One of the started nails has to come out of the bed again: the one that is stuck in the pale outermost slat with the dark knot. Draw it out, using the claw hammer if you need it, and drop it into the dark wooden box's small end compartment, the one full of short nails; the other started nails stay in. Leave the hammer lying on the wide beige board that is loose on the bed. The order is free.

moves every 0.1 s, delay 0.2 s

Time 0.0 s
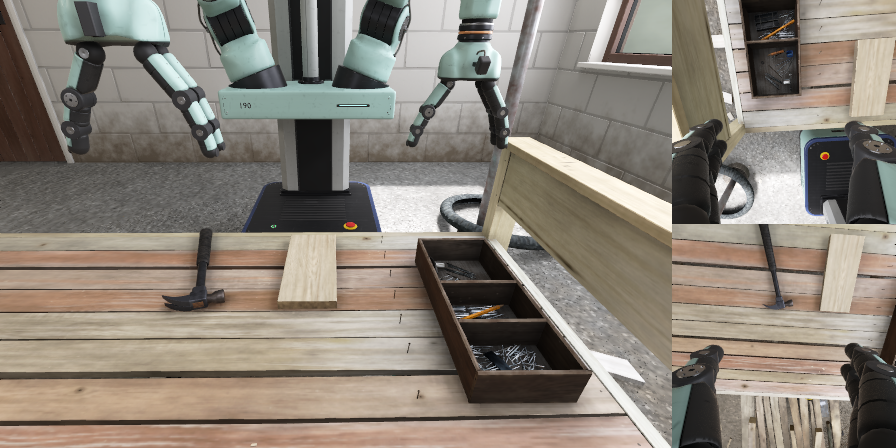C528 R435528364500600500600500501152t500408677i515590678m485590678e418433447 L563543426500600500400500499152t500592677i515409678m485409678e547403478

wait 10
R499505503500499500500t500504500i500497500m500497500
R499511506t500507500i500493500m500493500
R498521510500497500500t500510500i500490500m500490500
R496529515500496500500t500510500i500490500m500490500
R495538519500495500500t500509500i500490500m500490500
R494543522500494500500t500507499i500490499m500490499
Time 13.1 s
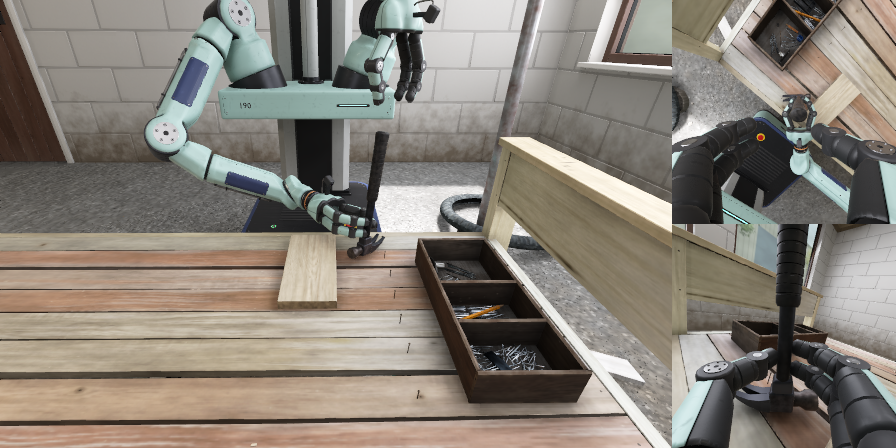C528 R518598431573501432432485428013t500482676i515517677m485517677e389555469 L530524441498600498431497428069t500547675i515455677m485455677e525389504

R509499509e515495487 L496523499497500503500
R508499508e515494488 L497522499498500502500
R506499506501500499500e513495490 L498521499
R505499504502500498500e510496492 L498519499499500501500
R503500503503500497500e508497494 L498518498
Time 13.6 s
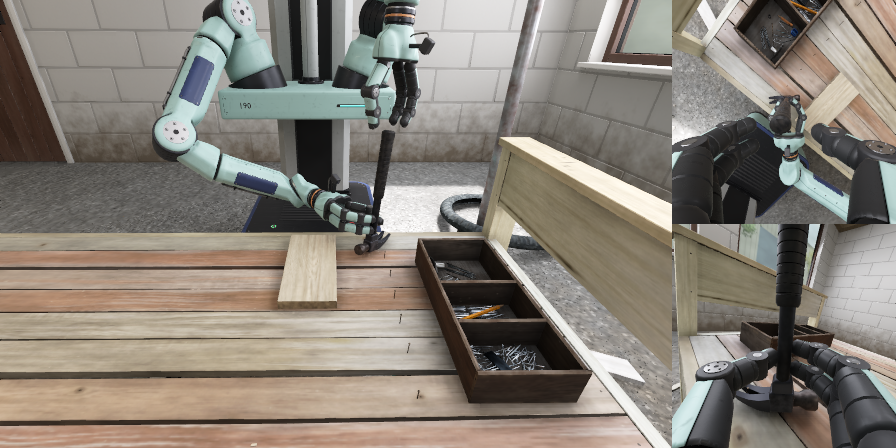C528 R523598436573501432433486427013t500482676i515517677m485517677e396553464 L528537440494600494431492428069t500547675i515455677m485455677e527393494

R503499503503500497500 L498518498
R502499502e505498497 L497515498
R502499501501500499500e505498496 L497512498
R501500501e503499498 L496506496
Re501500500 L495502495
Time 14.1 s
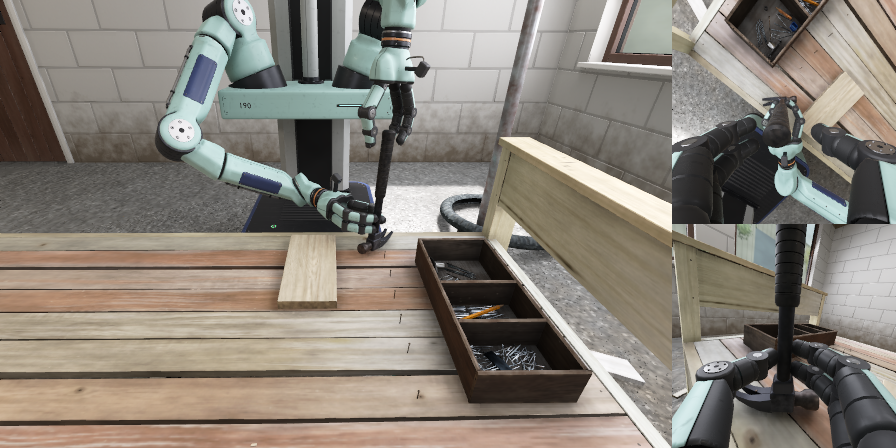C528 R524598437573501432432492427013t500482676i515517677m485518677e400552461 L527546439494600494431491428069t500547675i515455677m485455677e527397485

L496500496
L497500498
hold
hold
hold
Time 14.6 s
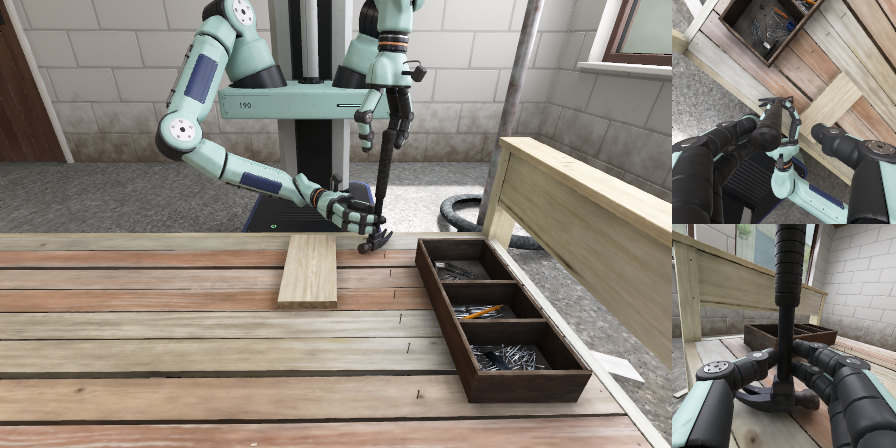C528 R524598437573501432432492427013t500482676i515517677m485518677e401551460 L525547437494600493431491428069t500547675i515455677m485455677e526399482

R500500500502500498500 L493501493502500498500
R499501500503500497500 L486502486504500496500
R499501500503500497500 L485502486504500495500
R500500500503500497500 L491501491503500496500
R500499500503500497500 L493501493502500497500
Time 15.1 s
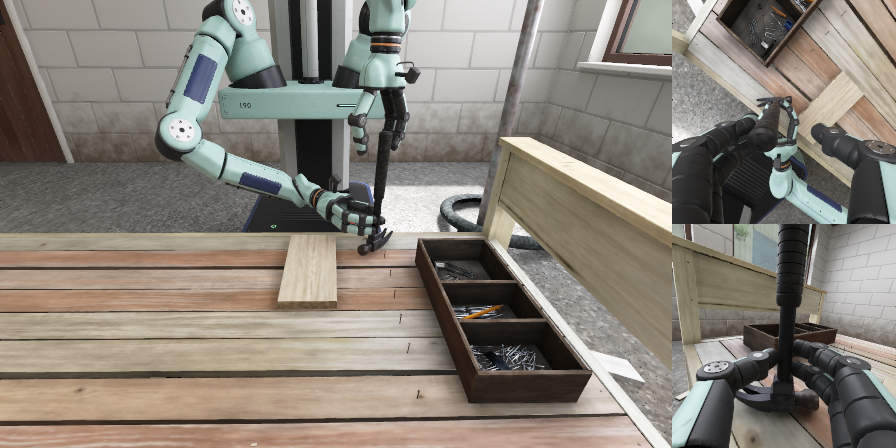C528 R524599437573501432432495427013t500483676i515518677m485518677e401552461 L521548433497600497431496428070t500547675i515453677m485455677e519401480

R500499501503499497500 L493500493502500498500
R500498501502499497500 L493499493503500498500i500503500
R500498501502500497500 L494499494503500497500i500505499
R500497500503500497500 L493499493502500497500i500507499
R500497501503499497500 L493500493502501497500
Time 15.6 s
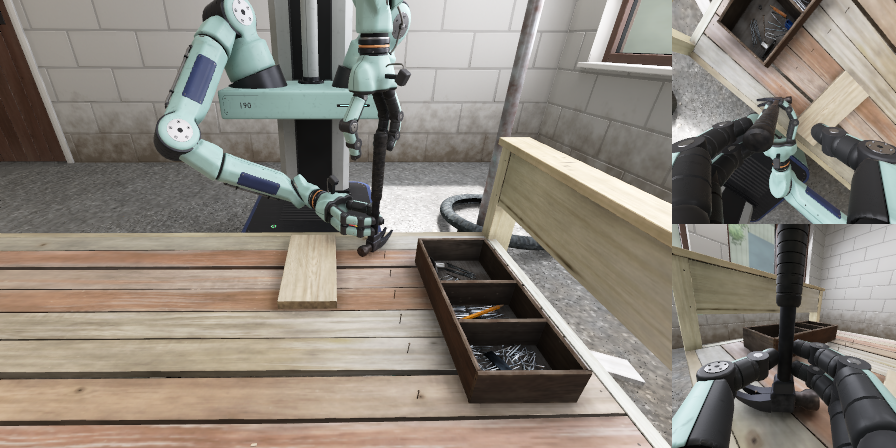C528 R523599436573501432432502427013t500483676i515518677m485519677e399552461 L518548430502600503431504428071t500547675i515450677m485455677e509405478

R500498501503499497500t500519491i500482493m500482493 L493500493503501497500i500508499
R500498501503500497500 L492499493503500497500i500508499
R500498501503500497500 L493500493502500498500i500509499
R500498501503499497500 L492500493502500498500i500511499
R500497500503499497500e500498498 L491500492502500497500i500514499
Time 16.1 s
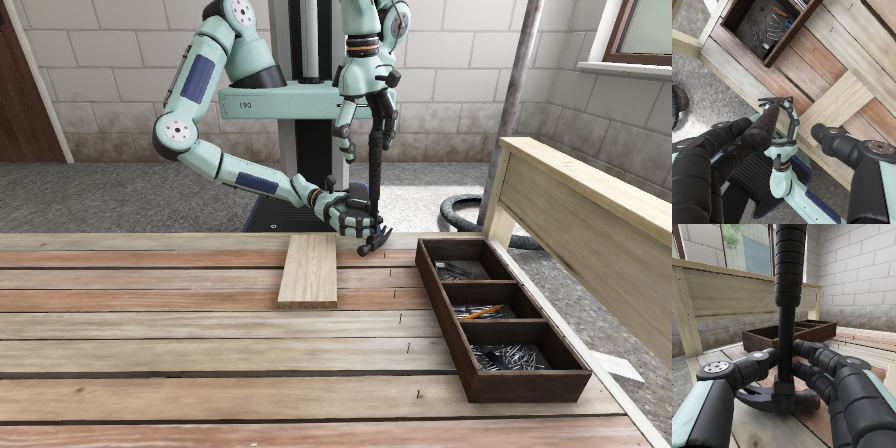C528 R522598435573501432432510428013t500483676i515518677m485519677e398552462 L515548427508599508431511428072t500547675i515449677m485455677e500410477

R499497500503500496500 L490499491502501497500i500517498
R499497499503500496500 L490499491503501498500i500521498
R499497499502499497500 L489499490502501498500i500524497
R498497499 L490499492i500528497
R499497500501500498500 Li500530496
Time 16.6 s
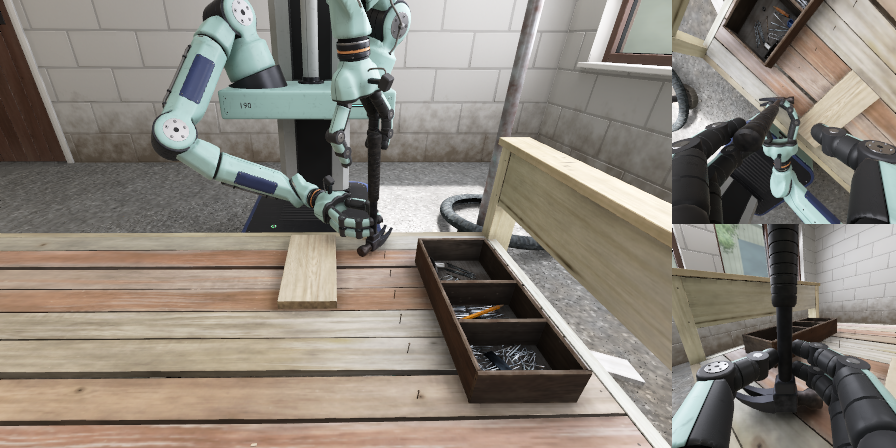C528 R522598435573501432433517428013t500483676i515517677m485519677e397552462 L513549424512598513432518429076t500547675i515442677m485453677e495414474

L495499497500501500500i500531495
L496499497i500530495
Li500527495
L499500499
R501502502 Li500509498
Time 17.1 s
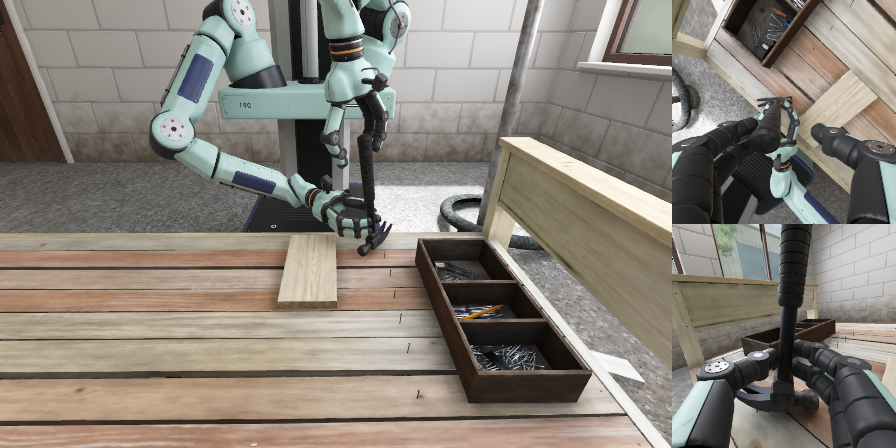C528 R521596434573500432433519428013t500483676i515519677m485518677e396551462 L510548422513598514432519429065t500547675i515463675m485454677e493416474

Li500504500
R501503502 Li500500501
L500500499500500500500i500498501
Li500496501
R500502501 L499500500i500496501
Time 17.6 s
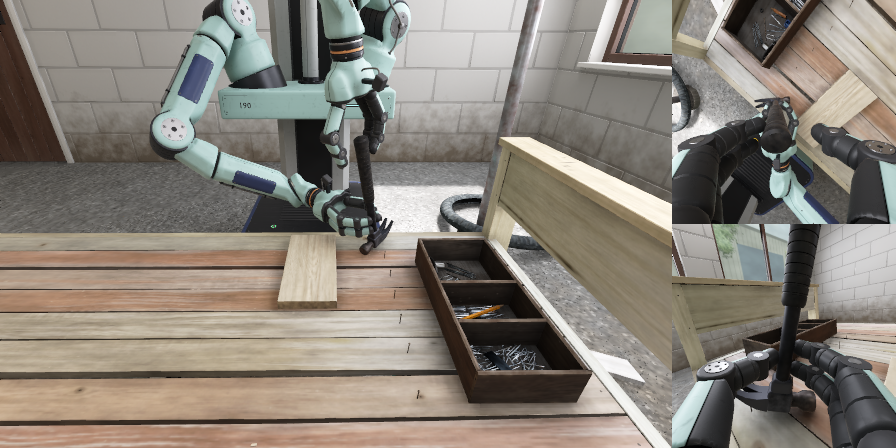C528 R521596434573500432433519428013t500483676i515520677m485518677e396552462 L511548422513598514432519429063t500547675i515467675m485454677e493416474

R500501500499500502500 L504495505499500501500i500496501
R499500499498500503500 L512486512498500502500i500496501
R497497497496500505500 L517475516496500504500i500496500
R496493496494500506500 L517467516494500506500i500495500
R496491496492500508500 L517463516493500508500i500496500
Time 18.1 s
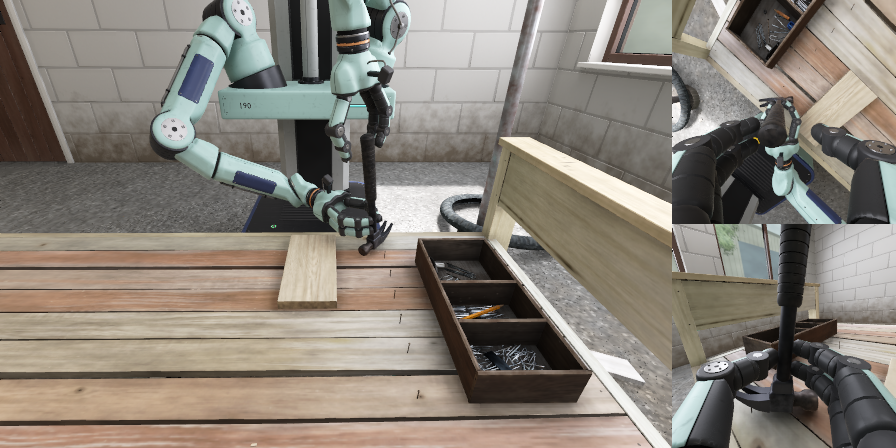C528 R521597434573501432433516428013t500483676i515518677m485518677e396551462 L514544425512599512432516429067t500547675i515459677m485454677e495413476

R497492497491500508500 L517463517493500508500
R499494499491500509500 L515472515495500506500
R503495503492500509500 L511483512
R505497505492500508500 L511490510
R506498506491500508500 L512490512
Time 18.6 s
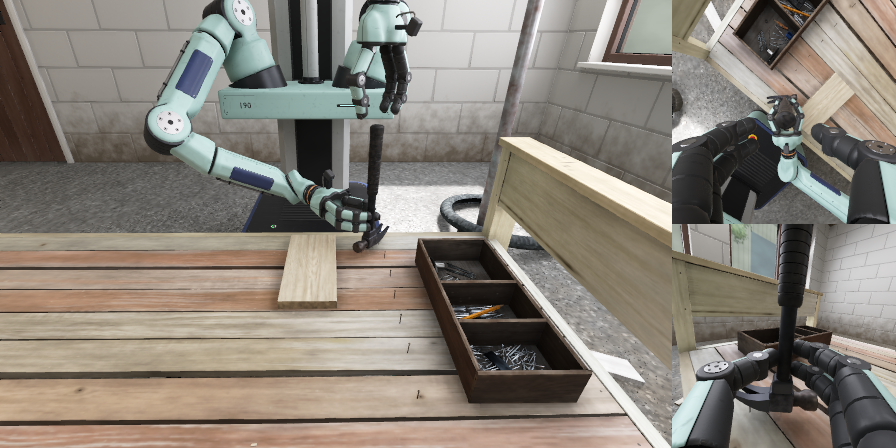C528 R520594433573501432432495427013t500483676i515518677m485518677e396547458 L522527434499600499431499428069t500547675i515455677m485454677e515394494

R506499506491500509500 L513489513e514492515
R507498506491500509500 L513488513e515492516
R507498506492500508500 L512489512
R506499506492500508500 L510491511
R505499505493500507500 L507494506
